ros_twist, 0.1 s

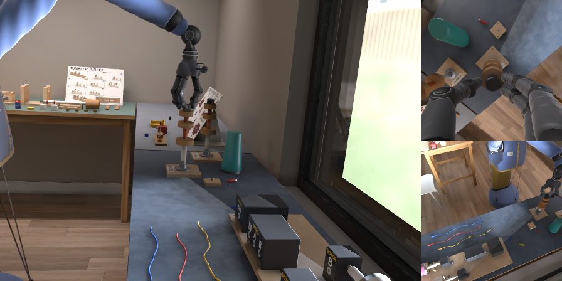R 872 -56 283, 1 1 -100, -75 -66 -1, 37, tips 0 -30 177, 15 29 178, -15 29 178. Base. Camera 684 -1747 529, 17 96 -22, 99 -15 7

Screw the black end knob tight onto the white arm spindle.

twist: {linear: {x: 0.004, y: -0.003, z: 0.002}, angular: {x: -0.05, y: -0.05, z: 1.82}}
gripper: {position: 0.036}
thumb: {thumb_x: 0.000, thumb_y: 0.000, thumb_z: 0.000}
index: {index_x: 0.000, index_y: 0.000, index_z: 0.000}
middle: {middle_x: 0.000, middle_y: 0.000, middle_z: 0.000}
cmd_vel: {linear: {x: 0.000, y: 0.000}, angular: {z: 0.00}}
